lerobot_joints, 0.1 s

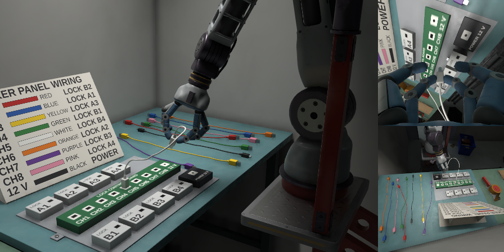R joints 3 6 144 51 24 112, 656 62 139, 24 30 -92, -90 -27 -33, 47, tips 18 -31 131, 18 32 130, -18 11 144, -18 -16 145. Torso joints 391. Base. Camera 50 986 533, 50 -81 -31, -85 -53 1
{"j1.pos": 2.7, "j2.pos": 6.3, "j3.pos": 144.2, "j4.pos": 51.1, "j5.pos": 23.9, "j6.pos": 112.1, "grip.pos": 37, "thumb_x.pos": 18.4, "thumb_y.pos": -31.2, "thumb_z.pos": 130.9, "index_x.pos": 18.4, "index_y.pos": 31.6, "index_z.pos": 130.2, "middle_x.pos": -18.4, "middle_y.pos": 11.3, "middle_z.pos": 143.9, "ring_x.pos": -18.4, "ring_y.pos": -15.7, "ring_z.pos": 145.3, "t1.pos": 391.4, "forward.pos": 0.0, "left.pos": 0.0, "turn_left.pos": 0.0}

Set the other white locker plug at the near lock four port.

{"j1.pos": 7.5, "j2.pos": 13.9, "j3.pos": 144.2, "j4.pos": 56.6, "j5.pos": 30.7, "j6.pos": 113.3, "grip.pos": 37, "thumb_x.pos": 18.4, "thumb_y.pos": -31.2, "thumb_z.pos": 130.9, "index_x.pos": 18.4, "index_y.pos": 31.7, "index_z.pos": 129.9, "middle_x.pos": -18.4, "middle_y.pos": -1.3, "middle_z.pos": 138.4, "ring_x.pos": -18.4, "ring_y.pos": -1.9, "ring_z.pos": 139.5, "t1.pos": 391.4, "forward.pos": 0.0, "left.pos": -0.2, "turn_left.pos": 0.0}
